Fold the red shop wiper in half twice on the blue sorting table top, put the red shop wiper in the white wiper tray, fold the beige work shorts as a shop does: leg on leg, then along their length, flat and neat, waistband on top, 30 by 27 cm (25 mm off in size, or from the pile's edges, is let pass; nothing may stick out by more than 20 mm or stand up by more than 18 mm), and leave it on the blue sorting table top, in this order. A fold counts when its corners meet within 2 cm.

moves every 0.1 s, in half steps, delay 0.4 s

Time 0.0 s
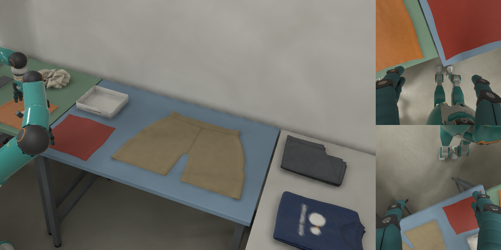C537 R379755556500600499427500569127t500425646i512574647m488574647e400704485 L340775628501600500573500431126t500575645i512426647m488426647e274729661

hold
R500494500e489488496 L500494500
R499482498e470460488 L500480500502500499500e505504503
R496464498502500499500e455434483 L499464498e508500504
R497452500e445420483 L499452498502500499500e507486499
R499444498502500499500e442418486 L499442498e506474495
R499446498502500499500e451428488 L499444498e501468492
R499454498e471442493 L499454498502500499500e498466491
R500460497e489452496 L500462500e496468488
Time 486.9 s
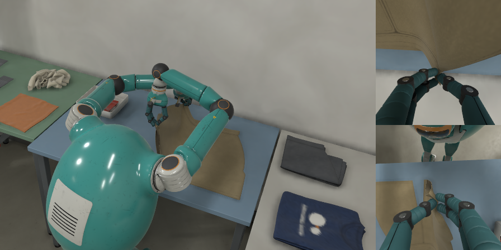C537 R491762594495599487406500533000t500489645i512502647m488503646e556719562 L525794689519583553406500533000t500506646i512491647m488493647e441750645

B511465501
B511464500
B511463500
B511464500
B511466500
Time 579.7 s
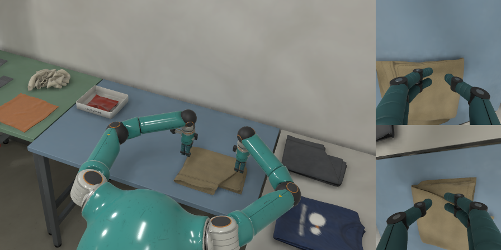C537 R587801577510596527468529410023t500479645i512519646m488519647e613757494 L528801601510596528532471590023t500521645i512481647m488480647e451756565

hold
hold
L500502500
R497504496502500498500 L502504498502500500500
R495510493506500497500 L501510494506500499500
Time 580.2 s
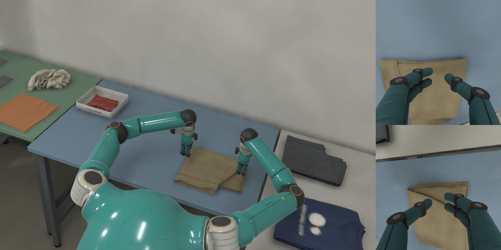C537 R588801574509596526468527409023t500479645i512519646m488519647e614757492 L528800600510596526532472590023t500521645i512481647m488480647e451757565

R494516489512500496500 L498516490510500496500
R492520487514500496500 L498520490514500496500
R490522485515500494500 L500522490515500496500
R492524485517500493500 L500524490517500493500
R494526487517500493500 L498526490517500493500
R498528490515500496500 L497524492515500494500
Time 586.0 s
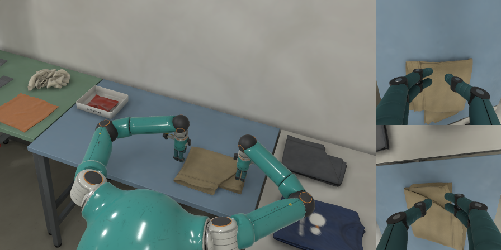C537 R585795560511595529468531411024t500479645i512520647m488519647e620754483 L520795586510595530532469589023t500521645i512481646m488481647e441756566

R500496498t500492500i500508499m500508499 L498496498t500508500i500491500m500491500
R499490496t500483500i500516499m500517499 L493490497498500500500t500517500i500482500m500483500
R499484492498500502500t500478500i500522500m500523500 L489484496t500522500i500477500m500477500
R498480488496500503500t500483500i500518500 L485480494498500500500t500517500
R499474484496500501500 L480474491496500501500
R499470482496500501500 L478470489496500503500
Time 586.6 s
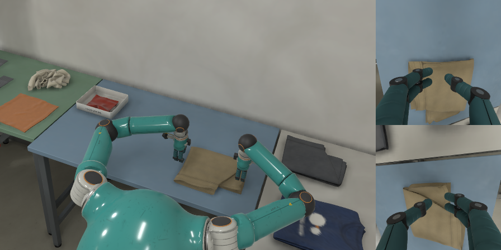C537 R585794559511595529468531411036t500473645i512525646m488525646e621753482 L519794585510595529532470590036t500527645i512475647m488474647e440755566

R499470482496500501500 L478468489496500503500
R497470482496500503500 L478470489496500501500
R497470482496500503500 L478470489496500501500e477468498
R497470482496500501500 L476468492496500503500e481458497
R499468482496500501500 L476468490496500503500e483468497
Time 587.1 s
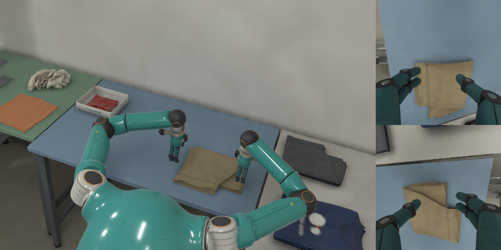C537 R585788555510596526468528410069t500456645i512543646m488543647e621750481 L515788583509596526533472590069t500544645i512458647m488457647e437751566

R499468482496500503500 L478470489494500501500e481470495
R499468482496500503500 L478468491496500501500e476458492
R497470482496500501500 L478472489496500503500
R498474484496500501500e499480496 L480474491496500503500
R498478486496500501500e501476492 L483478493496500501500
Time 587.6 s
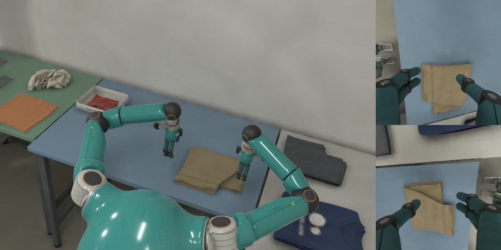C537 R584779550508597523467525409070t500456645i512543646m488543647e622746480 L508779580508597523533476591070t500544645i512458646m488457647e431743565

R500482490e499478494 L487482494
R499488494498500500500e499484494 L491488495498500500500e493484497
Re499490496 L496494499e495486497
hold
hold
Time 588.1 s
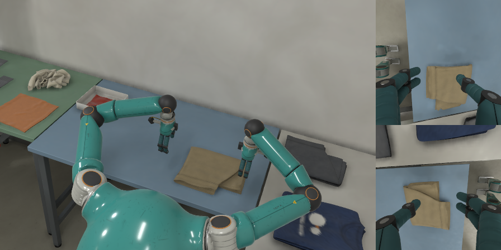C537 R584772546507598520467522408070t500456645i512543646m488543647e622740478 L503772577507598520533479592070t500544645i512458646m488457647e427737564

hold
hold
hold
hold
hold
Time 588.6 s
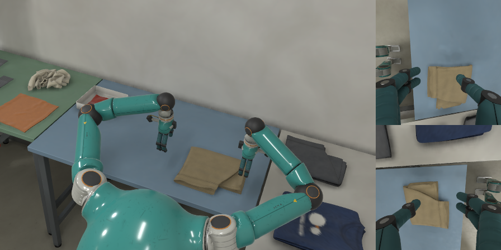C537 R584771545507598520467521408070t500456645i512543646m488543647e621739478 L502771577507598519533479592070t500544645i512458646m488457647e426735563

hold
hold
hold
hold
hold
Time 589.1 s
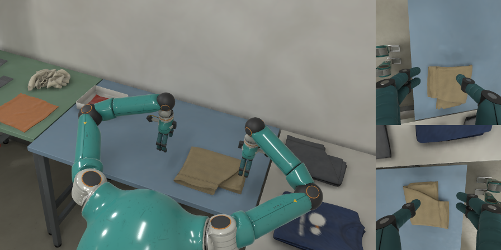C537 R584771545507598520467521408070t500456645i512543646m488543647e621739478 L502771577507598519533479592070t500544645i512458646m488457647e426735563

hold
hold
hold
hold
hold
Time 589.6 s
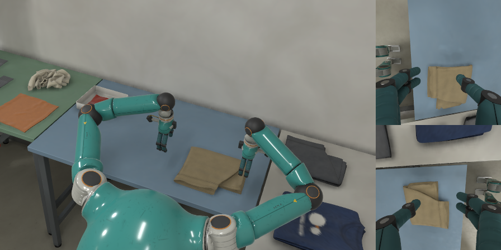C537 R584771545507598520467521408070t500456645i512543646m488543647e621739478 L502771577507598519533479592070t500544645i512458646m488457647e426735563

done
